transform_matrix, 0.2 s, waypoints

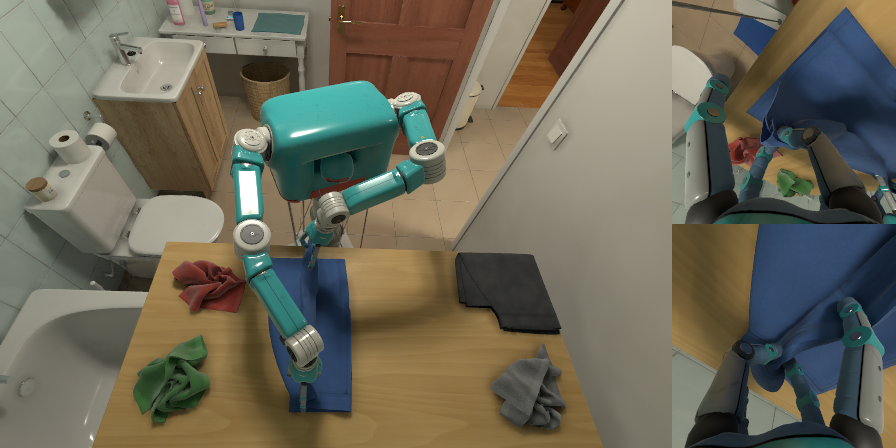R 665 -318 894, 15 -7 -99, 41 91 0, 0, tips 0 -11 120, 75 0 122, 0 2 123, -75 0 122. L 322 -177 983, -11 -27 -96, 38 88 -29, 0, tips 0 -1 120, 75 0 122, 0 -14 121, -75 0 122. Base. Camera 827 -339 1881, -51 24 -82, 37 93 4
right matrix: -0.900 0.408 0.154 0.665 0.402 0.913 -0.072 -0.318 -0.170 -0.003 -0.985 0.894; gripper: 0.000; thumb: 0.000 -0.011 0.120; index: 0.075 0.000 0.122; middle: 0.000 0.002 0.123; ring: -0.075 0.000 0.122
left matrix: -0.919 0.378 -0.112 0.322 0.395 0.878 -0.271 -0.177 -0.005 -0.293 -0.956 0.983; gripper: 0.000; thumb: 0.000 -0.001 0.120; index: 0.075 0.000 0.122; middle: 0.000 -0.014 0.121; ring: -0.075 0.000 0.122
base: 0.000 0.000 0.000

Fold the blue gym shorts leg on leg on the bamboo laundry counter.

right matrix: -0.896 0.408 0.175 0.669 0.399 0.913 -0.085 -0.307 -0.195 -0.006 -0.981 0.909; thumb: 0.000 0.018 0.095; index: 0.075 0.000 0.121; middle: 0.000 -0.038 0.069; ring: -0.076 0.000 0.122
left matrix: -0.919 0.380 -0.108 0.327 0.395 0.883 -0.255 -0.162 -0.002 -0.277 -0.961 1.001; thumb: 0.000 -0.027 0.093; middle: 0.000 0.026 0.080; ring: -0.074 0.000 0.122
